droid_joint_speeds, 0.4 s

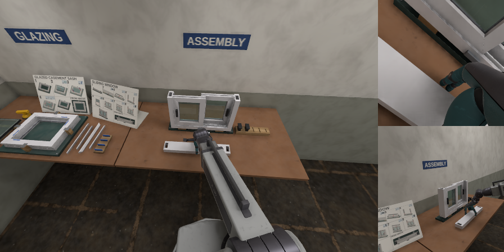R joints -18 74 39 -10 -49 22, 599 172 38, -17 0 -99, 99 1 -17, 89, tips 15 -5 122, 24 99 120, 6 100 123, -9 31 78, -19 33 71. Torso joints 695. Base. Head 5 48. Camera 32 178 873, 67 6 -74, 9 -100 0

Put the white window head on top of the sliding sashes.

[0.00, -0.05, 0.007, -0.01, 0.05, 0.01, 0.04, 0.000, 0.000, 0.000, 0.000, 0.000, 0.000, 0.000, 0.000, 0.000, 0.000, 0.000, 0.000, 0.000, 0.000, 0.000, 0.000, 0.000, 0.000, 0.000, 0.00, 0.00]
